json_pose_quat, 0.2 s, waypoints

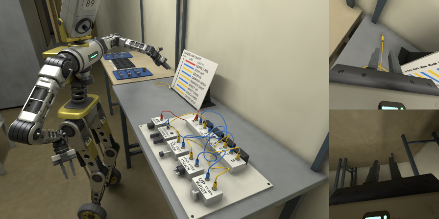R 45 -347 705, 38 -44 -81, 76 65 0, 26. L 459 541 1007, 62 32 -71, 66 -71 25, 24. Base. Camera 603 -1008 1491, -10 87 -49, 99 11 0
{"right": {"position": [0.045, -0.347, 0.705], "rotation": [0.278, 0.396, 0.866, -0.126], "gripper": 0.026}, "left": {"position": [0.459, 0.541, 1.007], "rotation": [0.022, -0.844, -0.379, -0.379], "gripper": 0.024}, "base": [0.000, 0.000, 0.000]}

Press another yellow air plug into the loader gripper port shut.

{"left": {"position": [0.504, 0.566, 0.993], "rotation": [0.068, -0.860, -0.330, -0.384]}}
